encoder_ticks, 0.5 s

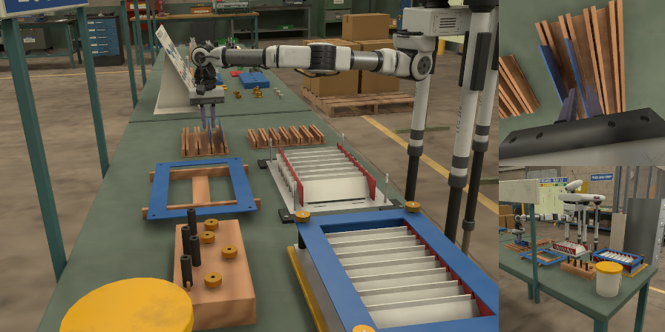R joints -22 99 98 46 78 91 -113, 928 -4 69, 0 0 -100, 100 1 0, 18. Torso joints 689. Base. Camera 960 1506 488, -10 -93 -36, -99 12 -3
1792,3170,3161,2570,2940,3078,760,18,689,0,0,2048

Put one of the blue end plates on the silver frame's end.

1789,3156,3167,2579,2946,3062,755,0,689,0,0,2048
